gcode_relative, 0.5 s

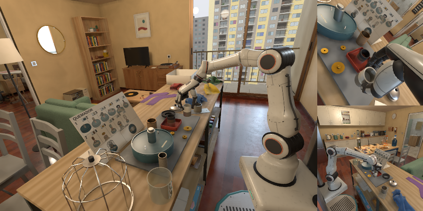R 481 -367 957, 0 -1 -100, 99 17 0, 48, tips 21 27 177, 34 97 178, 9 98 178, -14 58 81, -31 59 73. Camera 456 656 1426, 20 -89 -40, -98 -18 -8

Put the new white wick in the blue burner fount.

G91 G1 X57.9 Y95.6 Z48.3 A0.1 B0.0 C5.3 S33.6
M100 (ring) -0.9 1.7 -0.3
M100 (little) -0.4 0.9 -0.6
